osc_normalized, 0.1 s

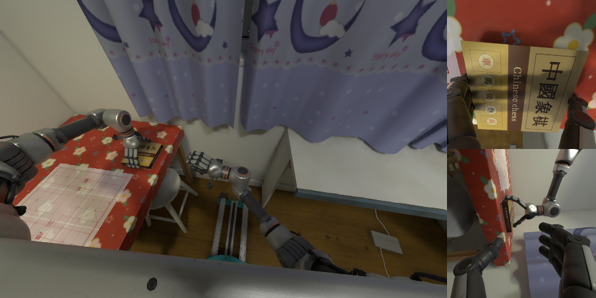R 509 185 79, 21 98 4, -2 -3 100, 61, tips 0 -40 145, 23 38 147, 0 38 147, -23 38 147. L 583 480 26, 0 -2 -100, 100 -8 0, 126, tips 0 85 139, 23 -83 140, 0 -83 140, -23 -83 141. Base. Head 5 50. Camera 126 7 651, 64 6 -76, 9 -100 0

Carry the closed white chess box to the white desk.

[0.000, 0.042, 0.054, 0.042, -0.024, 0.005, 0.04, 0.000, 0.000, 0.000, 0.000, 0.000, 0.000, 0.000, 0.000, 0.000, 0.000, 0.000, 0.000, 0.000, 0.000, 0.000, 0.000, 0.000, 0.000, -1.00, 0.000, 0.000, 0.000, 0.000, 0.000, 0.000, 0.000, 0.000, 0.000, 0.000, 0.000, 0.000, 0.000, 0.000, 0.000, 0.000, 0.000]
